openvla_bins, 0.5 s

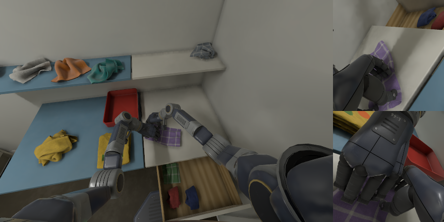R -84 108 855, -2 61 80, -98 -18 11, 37, tips 15 21 124, 21 73 125, 4 73 125, -12 74 122, -28 76 109. L -93 170 807, 11 48 87, -98 -12 19, 37, tips 15 -21 124, 21 -72 125, 4 -73 125, -12 -73 122, -27 -76 109. Base. Head -10 52. Camera 1519, 0 -61 -79

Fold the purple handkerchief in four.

128 130 131 128 128 128 100 127 128 128 128 128 128 128 128 128 128 128 128 128 128 128 129 129 130 128 128 128 100 129 129 129 128 128 128 128 128 128 128 128 128 128 128 128 128 128 128 128 128
